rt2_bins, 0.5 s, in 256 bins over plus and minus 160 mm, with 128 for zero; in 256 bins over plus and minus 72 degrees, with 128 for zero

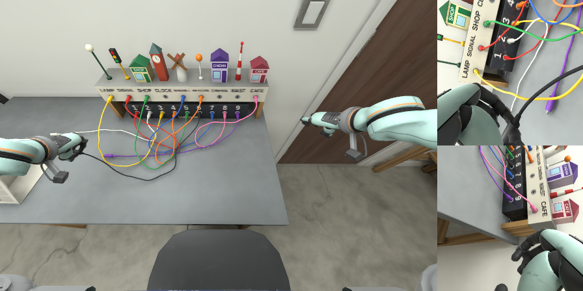R 478 -315 128, 31 -30 -90, 69 72 0, 23, tips 13 15 90, 13 64 91, 5 37 62. L 404 446 103, 9 42 -90, -98 20 -1, 2, tips 14 -27 90, 16 -46 92, 6 -38 53. Base. Head 0 46. Camera 166 -1 502, 55 0 -83, 0 -100 0

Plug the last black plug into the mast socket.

0 128 128 128 128 128 128 183 128 128 128 128 128 128 128 128 128 170 49 169 127 129 103 255 128 128 128 128 127 129 128 128 128 128 128 128 128 128
